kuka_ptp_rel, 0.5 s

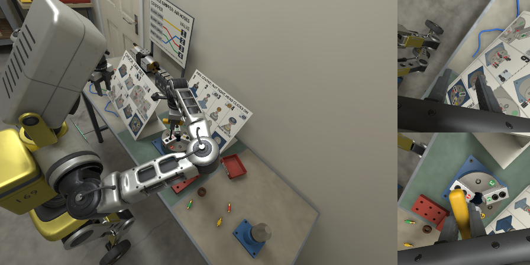R joints 112 26 -100 94 -70 89 109, 438 -78 215, 0 0 -100, 67 74 0, 17. L joints 109 73 -88 130 108 -102 -10, 309 270 212, 0 0 -100, 94 35 0, 43. Torso joints 427. Base. Camera 54 -445 820, 57 33 -75, 69 -69 21

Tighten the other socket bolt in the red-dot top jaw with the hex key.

R: PTP_REL {A1 3.00, A2 -0.53, A3 -3.91, A4 0.38, A5 2.28, A6 -2.74, A7 29.35}
R: GRIP(0.3)
L: PTP_REL {A1 -0.05, A2 0.09, A3 -0.04, A4 0.07, A5 -0.08, A6 0.07, A7 -0.04}
